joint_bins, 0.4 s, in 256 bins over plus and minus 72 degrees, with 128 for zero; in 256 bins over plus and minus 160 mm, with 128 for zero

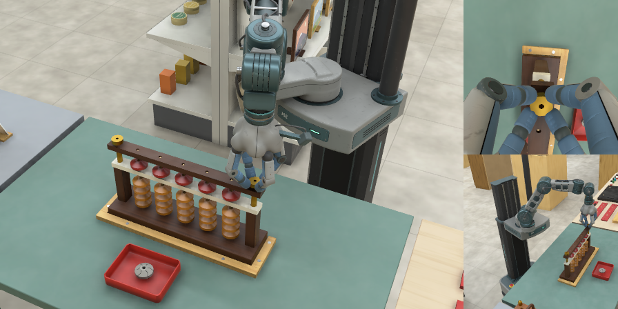R joints 25 -66 27 76 2 77 60, 547 210 226, 0 0 -100, 93 -36 1, 21, tips 0 -20 156, 21 0 157, 0 21 156, -19 0 157. Torso joints 590. Base. Camera 1262 828 1044, -56 -54 -62, -70 71 1

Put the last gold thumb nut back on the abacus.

126 131 127 130 127 128 213 11 128 128 128 128 128 128 128 128 128 128 128 128 128 128 128 128
